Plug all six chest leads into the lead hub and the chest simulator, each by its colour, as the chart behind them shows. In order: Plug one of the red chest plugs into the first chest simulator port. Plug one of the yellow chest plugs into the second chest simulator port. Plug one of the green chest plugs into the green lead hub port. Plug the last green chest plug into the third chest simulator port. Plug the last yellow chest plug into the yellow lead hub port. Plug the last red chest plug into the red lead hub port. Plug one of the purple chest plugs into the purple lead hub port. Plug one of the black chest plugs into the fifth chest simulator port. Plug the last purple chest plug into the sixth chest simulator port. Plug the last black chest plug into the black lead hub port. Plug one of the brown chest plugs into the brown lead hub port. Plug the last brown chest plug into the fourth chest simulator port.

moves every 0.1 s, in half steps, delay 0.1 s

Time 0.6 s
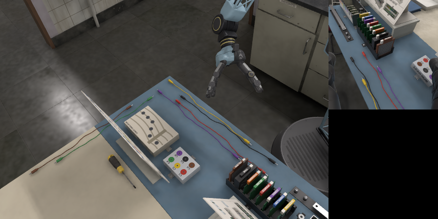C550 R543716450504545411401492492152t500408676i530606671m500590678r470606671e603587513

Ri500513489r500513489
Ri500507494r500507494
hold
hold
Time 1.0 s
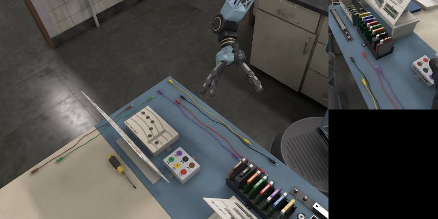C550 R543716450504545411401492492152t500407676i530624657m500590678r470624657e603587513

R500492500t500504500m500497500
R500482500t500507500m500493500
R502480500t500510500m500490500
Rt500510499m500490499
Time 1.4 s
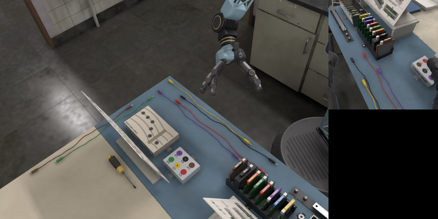C550 R543714450504545411401492492148t500413676i530625657m500584679r470625657e604586513

Rt500509499m500490499
Rt500508500m500490500
Rt500507500m500490500
Rt500506500m500489500
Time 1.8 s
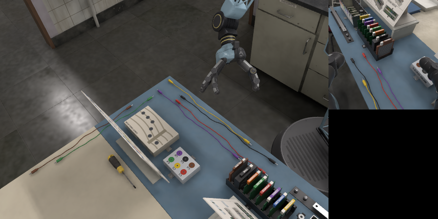C550 R543713450504545411401492492124t500424676i530625657m500571678r470625657e605585513

Rt500507500m500489500
Rt500507500m500489500
Rt500508499m500489500
Rt500509500m500489500
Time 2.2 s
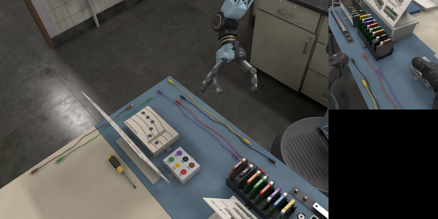C550 R543713450504545411401492492103t500431676i530625657m500558678r470625657e605586513

Rt500509500m500489498 B500500497
Rt500509500m500489492 B500500489
Rt500509500m500489487 B500500480
Rt500509500m500490485 B500500471
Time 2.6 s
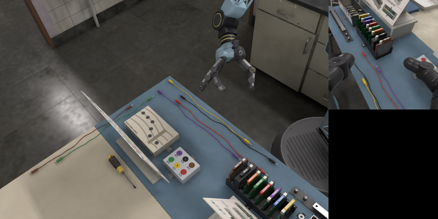C550 R542713453502545411400492494077t500441676i530625657m500542673r470625657e606586514

R498500502t500509499m500490490 B500500463
Rt500510494m500490495 B500500455
R500500502t500511490m500490499 B500500448
Rt500511486m500489500 B500500441
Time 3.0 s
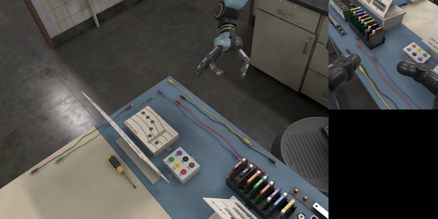C550 R539713475490545411401492508049t500455671i530625657m500528660r470625657e611586527

Rt500510487m500495500 B500500436
R500500502t500509491m500495500 B500500431
Rt500508496m500497500 B500500427
Rt500506500 B500500424
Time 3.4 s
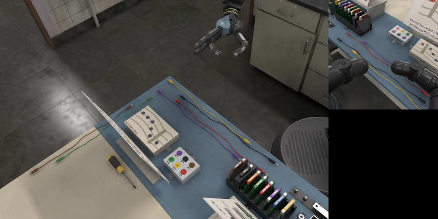C550 R540713503474545414403492525031t500467658i530625657m500521660r470625657e617586539

Rt500506501 B500500423
Rt500506501 B500500422
Rt500506500 B500500422
Rt500505500 B500500424
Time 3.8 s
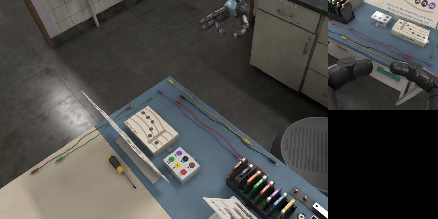C550 R549713542453545424413492549022t500474658i530625657m500520660r470625657e636586559

Rt500500499m500498499 B500500427
Rt500502498i500497503m500494497r500497503 B500500431
Rt500502500i500500501m500499500r500500501 B500500435
Rt500502500i500499501m500498500r500499501 B500500440
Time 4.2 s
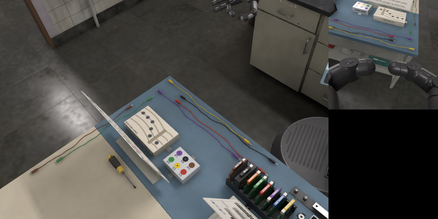C550 R562713568440545434424492564016t500476657i530624658m500516659r470624658e648586567

Rt500502500i500501499m500503501r500501499 B500500447
Rt500501500 B500500454
Ri500503497r500503497 B500500462
B500500470
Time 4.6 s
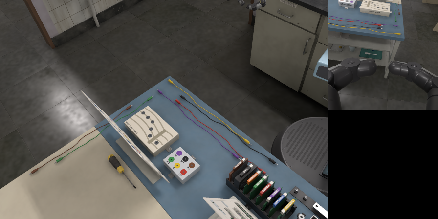C550 R578713589430545445436492576017t500478658i530623659m500519660r470623659e665586575

R498498498 B500500479
B500500488
R498500496 B501500496
B506500500
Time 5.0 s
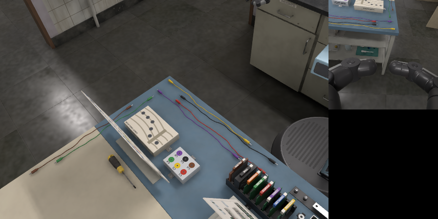C550 R582713594427545448439492579017t500478658i530622659m500519660r470622659e668586576

B514500501
B522500501
B530500501
B538500501
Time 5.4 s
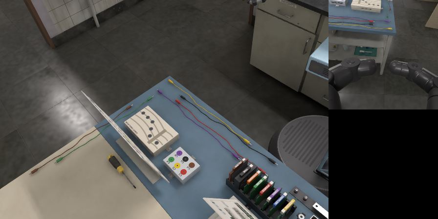C550 R577713598427545448439492579017t500478658i530622659m500519660r470622659e664586579

B545500501
B551500501
B557500501
B562500501
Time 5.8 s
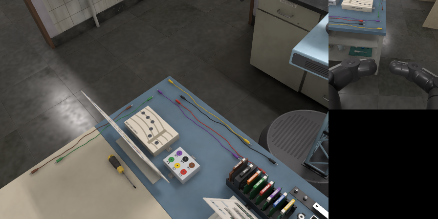C550 R560713614427545448439492579017t500478658i530622659m500519660r470622659e646586597

B566500501
B569500501
B570500501
B571500501
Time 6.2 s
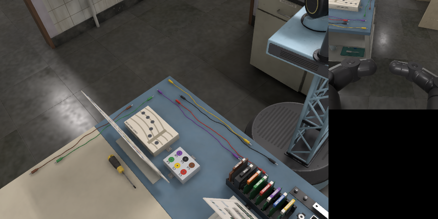C550 R541713632428545448438492578017t500478658i530622659m500519660r470622659e631586612

B572500501
B571500502
B569500502
B565500501
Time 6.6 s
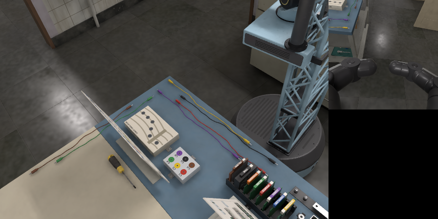C550 R516713655428545447438492578017t500478658i530622659m500519660r470622659e603586638

B561500501
B557500501
B551500501
B545500501
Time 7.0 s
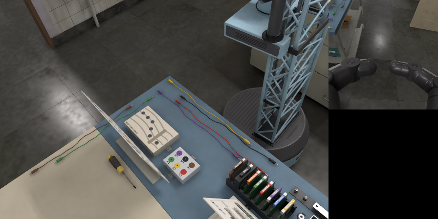C550 R498713672428545447438493578017t500478658i530622659m500519660r470622659e585586655

B538500501
B530500500
B522500500
B514500500
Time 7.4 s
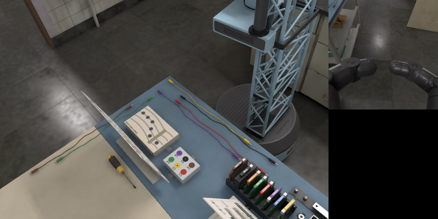C550 R488713681428545447438493578017t500478658i530622659m500519660r470622659e575586665

hold
B501500504
B500500511
B500500520
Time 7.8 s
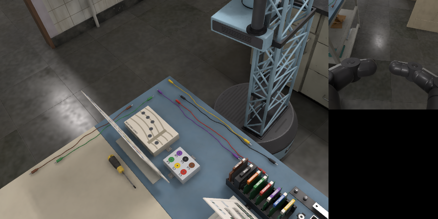C550 R487713681429545446437492577017t500478658i530622659m500519660r470622659e574586666

B499500528
B499500535
R500500498 B500500543
R498500498 B500500550
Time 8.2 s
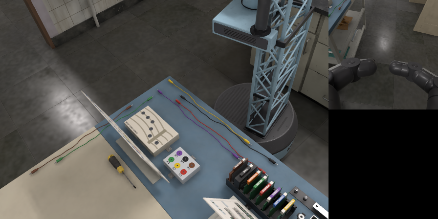C550 R478713671434545440430492571017t500478658i530622659m500519660r470622659e567586663

B500500556
R500498498 B500500561
B500500566
B500500571
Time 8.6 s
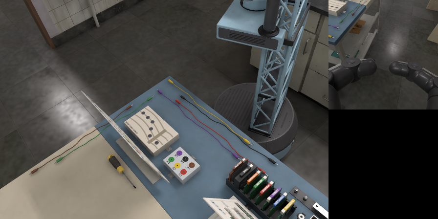C550 R463713648445545430419492558017t500478658i530622659m500519660r470622659e553585656

R500500498 B500500574
B500500576
B500500578
B500500579
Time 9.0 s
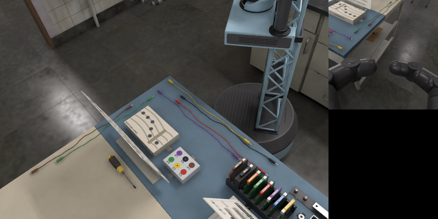C550 R450713610465545418407492536017t500478658i530622659m500519660r470622659e533586640

B500500579
B500500578
B500500576
B500500573
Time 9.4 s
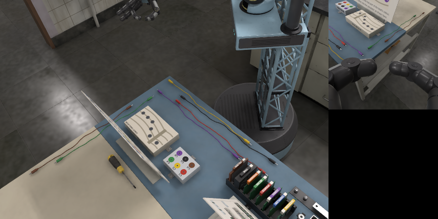C550 R446713578482545412402492516017t500478658i530622659m500519660r470622659e523586626

B500500569
B500500564
B500500559
B500500554
